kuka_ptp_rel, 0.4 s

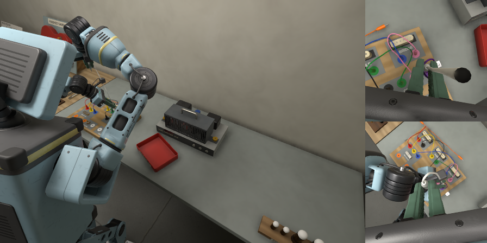R joints 134 19 -71 88 98 -91 30, 494 -1 445, 34 34 -87, 70 -71 0, 9. L joints 112 25 -90 102 76 -57 26, 528 -25 181, 33 -48 -81, -82 -57 0, 9. Torso joints 455. Base. Camera -203 -602 864, 70 16 -70, 22 -98 -1

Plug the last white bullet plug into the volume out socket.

R: PTP_REL {A1 -2.46, A2 0.65, A3 -1.46, A4 6.22, A5 -3.64, A6 3.01, A7 6.19}
R: GRIP(0.0)
L: PTP_REL {A1 -1.08, A2 5.04, A3 0.38, A4 2.86, A5 3.06, A6 0.60, A7 -7.39}
L: GRIP(0.0)
